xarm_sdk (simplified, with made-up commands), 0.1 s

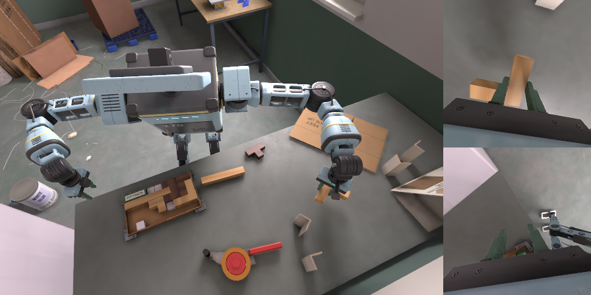R 373 -422 902, 0 -1 -100, -100 0 0, 44. L 412 593 887, 0 0 -100, -60 -80 0, 34. Base. Camera 743 203 1731, -56 -4 -82, 3 100 -6
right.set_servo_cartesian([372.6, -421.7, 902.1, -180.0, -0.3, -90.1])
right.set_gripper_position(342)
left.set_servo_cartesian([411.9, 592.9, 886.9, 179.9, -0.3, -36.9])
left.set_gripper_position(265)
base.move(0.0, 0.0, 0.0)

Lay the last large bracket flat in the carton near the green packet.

right.set_servo_cartesian([372.5, -421.8, 902.1, -179.9, -0.3, -90.1])
left.set_servo_cartesian([412.2, 592.5, 889.6, 179.9, -0.3, -36.7])
left.set_gripper_position(10)
